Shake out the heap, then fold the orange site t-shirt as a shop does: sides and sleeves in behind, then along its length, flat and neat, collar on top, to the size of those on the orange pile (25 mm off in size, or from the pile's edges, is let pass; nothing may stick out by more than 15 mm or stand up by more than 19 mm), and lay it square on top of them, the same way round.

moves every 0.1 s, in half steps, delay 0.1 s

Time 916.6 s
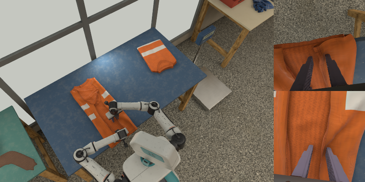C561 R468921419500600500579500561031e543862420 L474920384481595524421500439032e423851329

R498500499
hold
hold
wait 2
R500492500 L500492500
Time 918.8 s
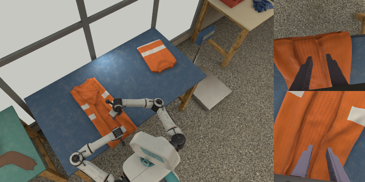C561 R470905420485599500554508584038e553858426 L475906383494596527423512438038e418848322

R521488503501470510500 L494494490502500488500
R523488504501472510500 L492494489501498487500
R526486503502470513503 L491494488501500487500
R529486502502470513500 L492494486502500488500
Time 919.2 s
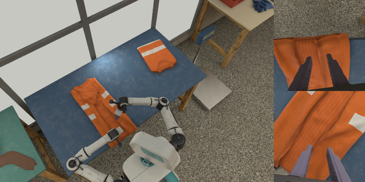C561 R476902420477597498532510594041e563859429 L473905380503596528425521438038e413850314

R530488503500470512500 L490496485502498488504
R532488504500468512500 L490496485502498488500
R535488503502468513500 L490494485502500488505
R535488503501468514500 L488494484501500487500
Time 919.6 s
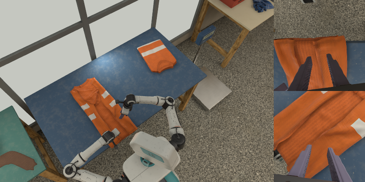C561 R483899421468595493508510599041e575861431 L471904377512595530427529438039e410852304

R537490503499468513504 L487496481501500487506
R537492503502468513500 L486496483502498488500
R536492502502468513505 L489496482503498486500
R534492501502466513500 L489496482502500485500
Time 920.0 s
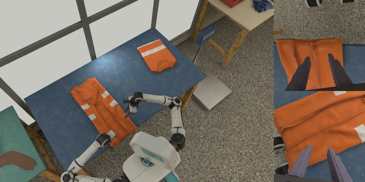C561 R491897421461591485482509598046e587863430 L468903373522592531431538438045e408854294

R537492500502466513500 L486496483501500487503
R535494499502466513500 L486496483501500487500
R531496497501466514504 L489498482502500485500
R527496497501466514500 L491498483502498485500
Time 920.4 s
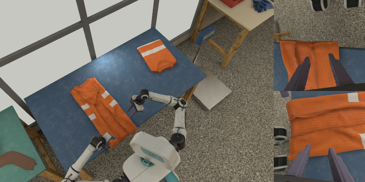C561 R498896421457587476457504590050e597864428 L465902369532589532436546438048e407856283

R527498497502468513503 L490496485502498488505
R524498498507470516500 L490496485504500489500
R523498497513472519504 L491496488507500492504
R523498497514472519500 L491498488507502492500
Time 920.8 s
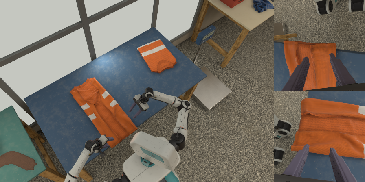C561 R504895420453583470437492578057e605866426 L463901366539585536441553439057e407857274

R523500497516472520503 L491498488507502492503
R521500496516474520500 L489498487507500492500
R519500495514474519504 L492496486507502492504
R519500495514474519500 L492496486505502491500
